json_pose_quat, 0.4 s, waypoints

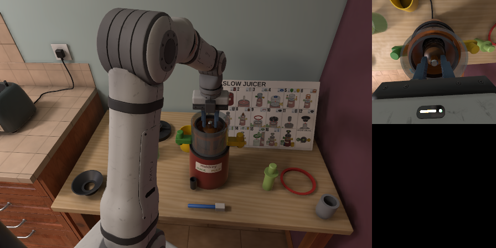R 523 66 277, 0 -1 -100, 45 -89 1, 28. Base. Camera -56 -226 816, 64 43 -64, 53 -85 -4
{"arm": {"position": [0.523, 0.066, 0.277], "rotation": [0.003, 0.973, 0.229, -0.001], "gripper": 0.028}, "base": [0.000, 0.000, 0.000]}

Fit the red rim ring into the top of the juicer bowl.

{"arm": {"position": [0.524, 0.064, 0.315]}}
